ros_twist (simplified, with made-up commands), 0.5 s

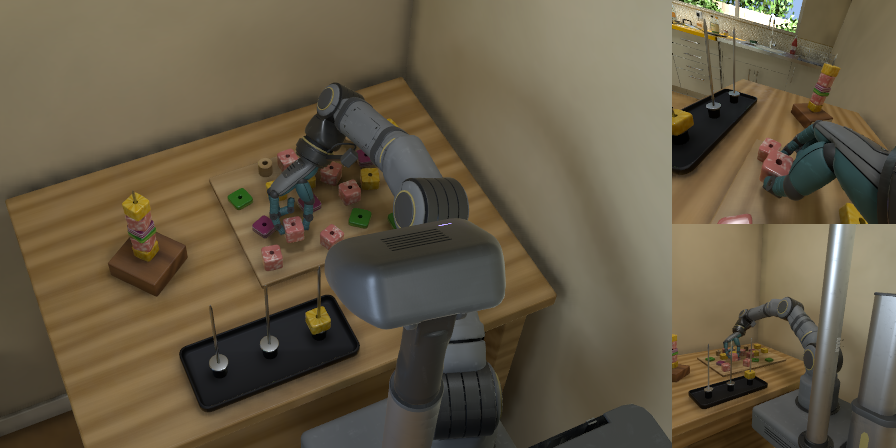R 503 58 66, -49 9 -86, 18 98 0, 16, tips 13 19 104, 13 58 105, 6 36 57. Base. Camera -440 434 1368, 56 -27 -79, -41 -91 2

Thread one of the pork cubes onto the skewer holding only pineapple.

twist: {linear: {x: -0.147, y: 0.028, z: 0.200}, angular: {x: 0.00, y: -0.01, z: 0.20}}
gripper: {position: 0.001}
thumb: {thumb_x: 0.000, thumb_y: 0.000, thumb_z: 0.000}
index: {index_x: 0.000, index_y: 0.000, index_z: 0.000}
middle: {middle_x: 0.000, middle_y: 0.002, middle_z: -0.006}
cmd_vel: {linear: {x: 0.000, y: 0.000}, angular: {z: 0.000}}
